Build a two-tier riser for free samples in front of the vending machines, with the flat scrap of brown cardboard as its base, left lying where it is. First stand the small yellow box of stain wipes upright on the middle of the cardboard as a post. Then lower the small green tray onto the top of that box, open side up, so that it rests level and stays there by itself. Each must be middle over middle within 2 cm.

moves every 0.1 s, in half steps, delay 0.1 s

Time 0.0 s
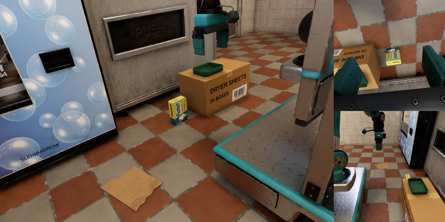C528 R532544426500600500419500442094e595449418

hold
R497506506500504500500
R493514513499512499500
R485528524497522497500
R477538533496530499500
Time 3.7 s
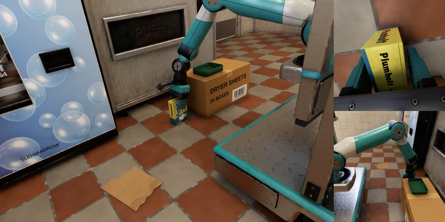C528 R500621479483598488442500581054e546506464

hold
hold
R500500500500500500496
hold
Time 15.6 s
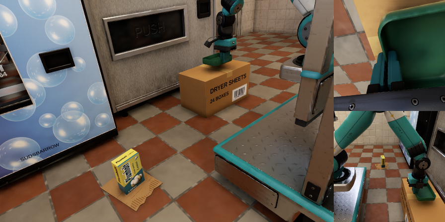C528 R563579510500600500441500581002e587470468

R434490410500496500500
R430502405500496500500
R430508405499496501500
R430510405
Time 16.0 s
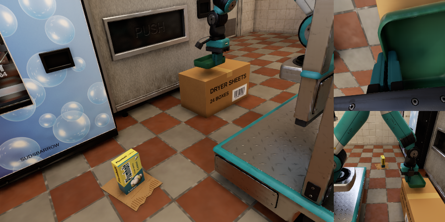C528 R550577492500600501439500580002e581465457

R430508405500496500500
R431508407500496500500
R429508404
R430510405499498501500
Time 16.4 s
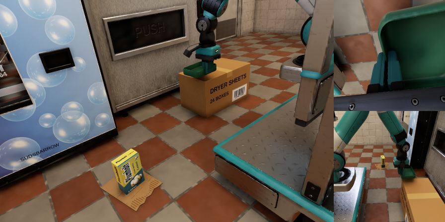C528 R535579472500600500438500578002e572464448

R430510405499496501500
R430510405500496500500
R431508407500496500500
R433508408
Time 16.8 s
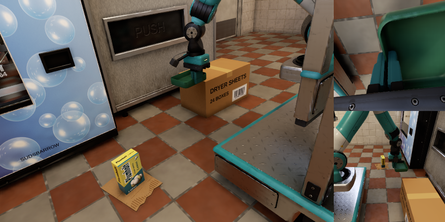C528 R521581452501600500436500577002e563466437

R431508407499496501500
R431508407
R430508405500496500500
R431510407500496500500
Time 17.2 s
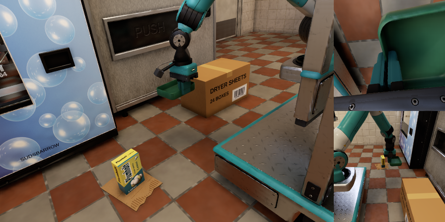C528 R506583432500600500434500575002e555471427

R433508408
R430508405499496501500
R431508407
R430510405500496500500
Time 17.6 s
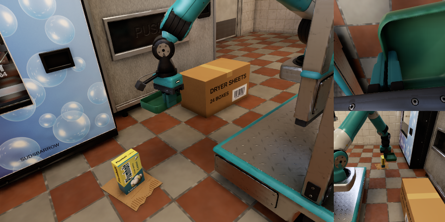C528 R492585413501600500432501573002e547478416

R430510405
R431510407500496503500
R431512407
R431514407499496501500
